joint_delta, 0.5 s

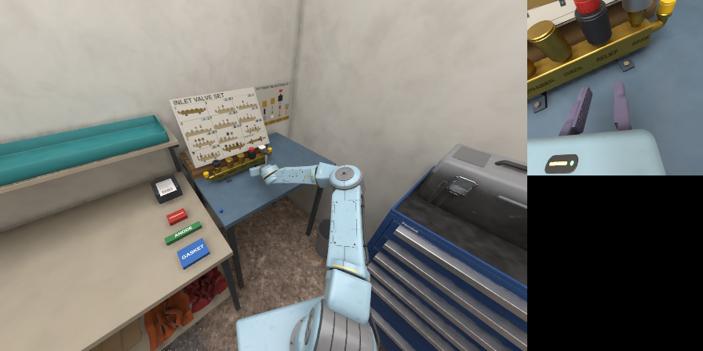R joints 37 73 66 90 38 -45 107, 810 -2 892, 92 7 -38, 9 -100 4, 35. Torso joints 465. Head -13 38. Camera 24 165 1464, 76 -18 -62, -23 -97 0

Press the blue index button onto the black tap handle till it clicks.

R445391456628702475485500 E500499
